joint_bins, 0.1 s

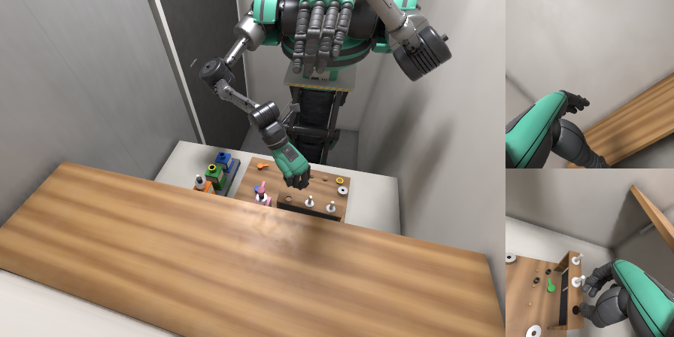R joints 67 27 -63 84 73 -66 -11, 543 -2 240, 1 0 -100, 50 87 0, 15, tips 15 32 124, 24 62 125, 6 62 125, -10 40 66, -22 39 60. L joints 96 8 -48 83 25 -96 46, 582 2 624, 50 0 -87, -87 0 -50, 96, tips 15 12 123, 21 -106 124, 4 -106 125, -13 -107 122, -28 -104 102. Torso joints 354. Base. Camera 980 46 855, -57 -23 -78, -28 96 -8

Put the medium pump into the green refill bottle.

131 114 125 117 120 129 139 40 128 128 128 128 128 128 128 128 128 128 128 128 128 128 128 128 128 128 128 128 128 128 255 128 128 128 128 128 128 128 128 128 128 128 128 128 128 128 128 128 128 128
